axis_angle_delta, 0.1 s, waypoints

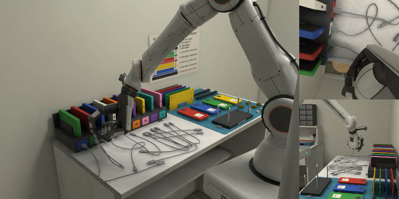R 580 364 116, 18 93 -31, -20 -28 -94, 0, tips 25 52 154, 26 77 157, 9 64 89, -14 61 79, -31 59 72. Base. Camera -317 684 572, 79 -51 -34, -55 -84 -2

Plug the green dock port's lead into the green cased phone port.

position: 0.0 0.0 0.0; rotation: -0.55 0.20 0.81 0.1; thumb: 0.0 0.4 -0.1; index: 0.1 -0.6 -0.3; middle: 0.0 -0.1 0.2; ring: 0.0 0.0 0.1; little: 0.1 0.0 0.1
base: 0.1 -0.1 0.0
